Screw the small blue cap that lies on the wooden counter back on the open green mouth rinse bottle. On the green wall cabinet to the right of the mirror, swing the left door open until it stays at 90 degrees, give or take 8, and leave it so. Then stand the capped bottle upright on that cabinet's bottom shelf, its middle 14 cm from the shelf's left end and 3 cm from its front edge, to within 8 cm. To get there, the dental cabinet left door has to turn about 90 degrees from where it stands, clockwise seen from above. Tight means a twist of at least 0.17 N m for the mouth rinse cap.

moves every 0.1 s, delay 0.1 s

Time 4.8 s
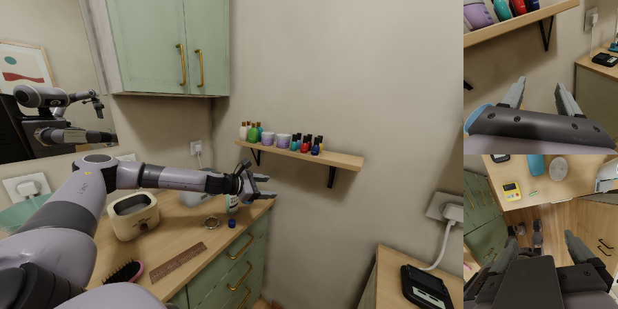C518 R599533241500600500573500431094e596496171 L536574375586530541530535411060e420542336 E543518

L465542512474468510497
L460540508473468511500e502499501
L457537504473468511500e502500501
L456533499474469511500
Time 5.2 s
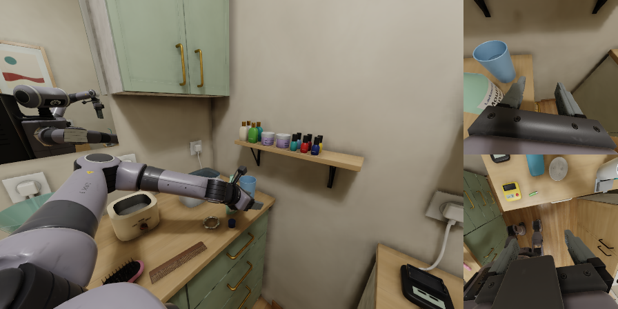C518 R599533241500600500573500431094e596496171 L520592380556561556565509425057e421541336 E543518

L458527495476471511500
L465520493480476510500
L474513494485482507500
L486507496492490504500
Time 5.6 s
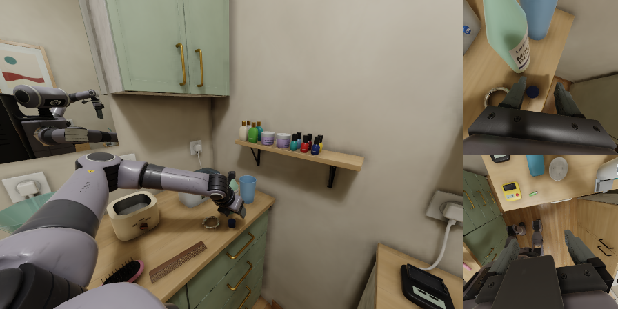C518 R599533241500600500573500431094e596496171 L505602378525584548589500454057e422540336 E543518

hold
L499500500
hold
L500501501500500500500
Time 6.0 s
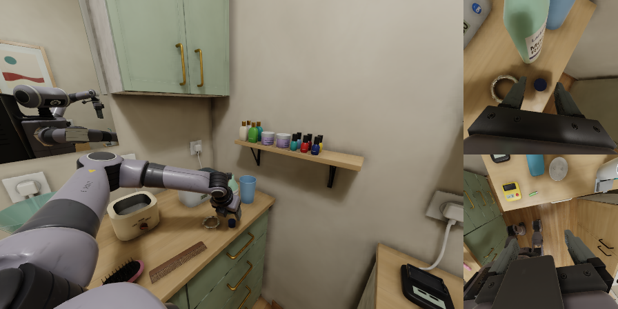C518 R599533241500600500573500431094e596496171 L502604378521587546591500459057e422540336 E543518

L502506502
L503512502
L503516503
L503518503
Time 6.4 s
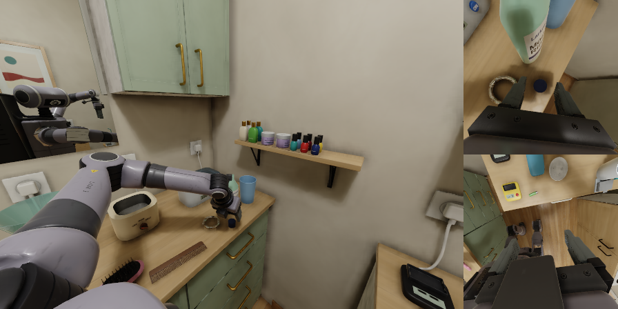C518 R599533241500600500573500431094e596496171 L503607378521587545591500459057e424540337 E543518

L502517501
L501513500
L500506500
hold
